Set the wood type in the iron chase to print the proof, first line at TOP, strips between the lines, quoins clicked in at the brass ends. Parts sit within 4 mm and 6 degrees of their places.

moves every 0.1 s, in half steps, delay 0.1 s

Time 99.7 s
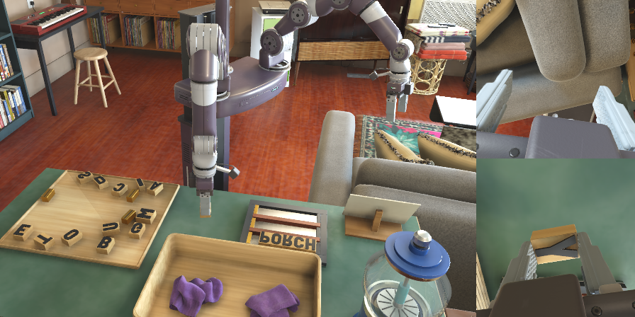C532 R479699500500600500486500599049e477574515 L643658583512599491435501424094e588562622

R590486512501414498500
R590490512502414497500
R590492512502412497500
R590494512502412497500
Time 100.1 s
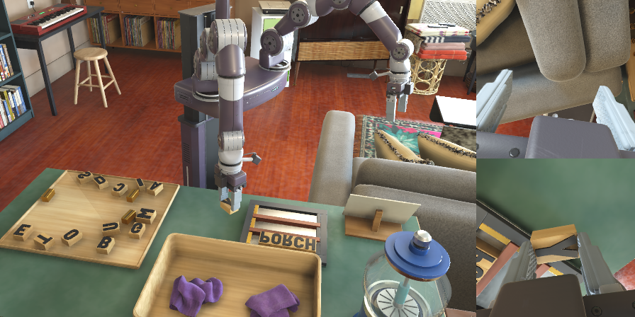C532 R498696502500600501430499572049e492572518 L643658584512599491435501424094e588562622

R589494509501414498500
R588496511501414498500
R590498512500412496500
R591500510500412496500
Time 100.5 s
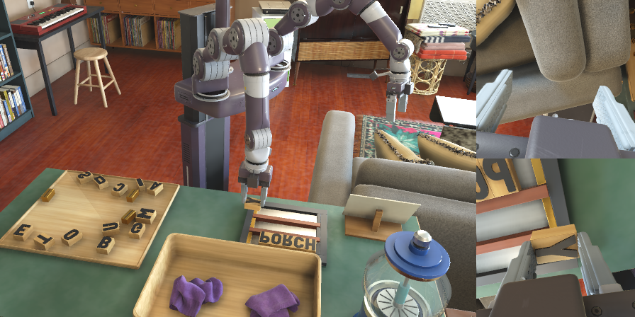C532 R519695504500600502400500508049e509572524 L643658584512599491435501424094e588562622

R589500509502414497500
R588502511502414497500
R588504511500414496500
R589508509500414496500
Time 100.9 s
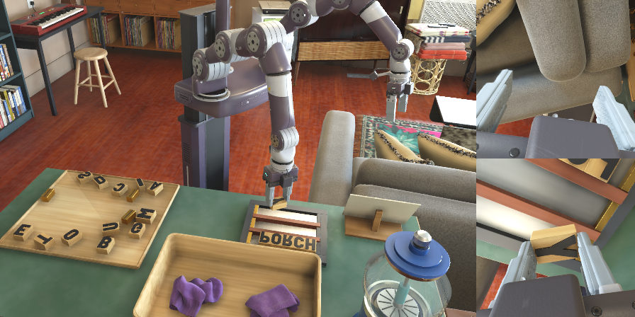C532 R535696506500600503411501454049e517575527 L643658584512599491435501424094e588562622

R589508509500414496500
R583512510500418496500
R576516511500424496500
R561518508500438496500
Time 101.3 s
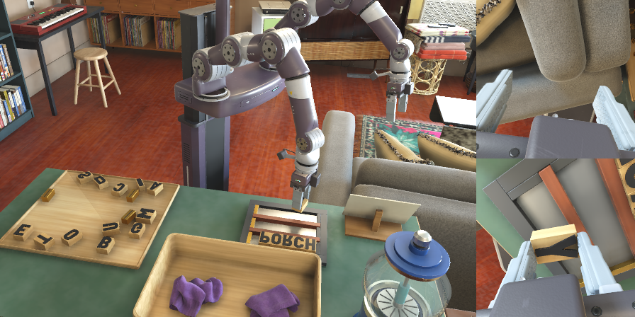C532 R553698507500600503454503411049e527581531 L643658584512599490435501424094e588562622

R546522506500454496500
R527524503500474496500
R509524501499490497500
R500514500
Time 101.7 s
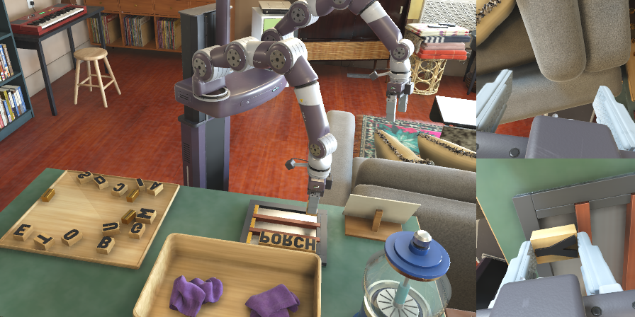C532 R562703508501600504481504402049e533588533 L644658584512599490435500424094e588562622

R499504502
hold
hold
hold
hold
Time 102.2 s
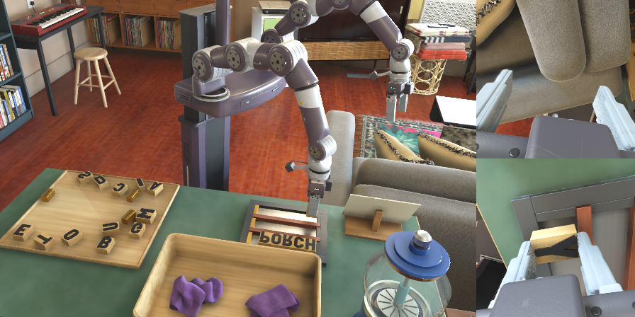C532 R562704508501600503481504402049e533589533 L643658584512599490435500424094e588562622

R498500499
R497500498
hold
hold
hold
